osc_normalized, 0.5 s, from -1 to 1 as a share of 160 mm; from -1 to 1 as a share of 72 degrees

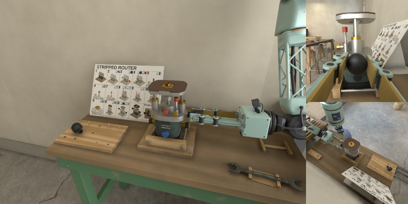R 699 -75 899, 81 59 0, 58 -80 -17, 45. Base. Camera 308 414 1276, 73 -52 -45, -60 -80 -6

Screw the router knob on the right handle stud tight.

[0.002, 0.000, 0.001, 0.005, 0.003, 0.000, 0.31, 0.000, 0.000, 0.000]
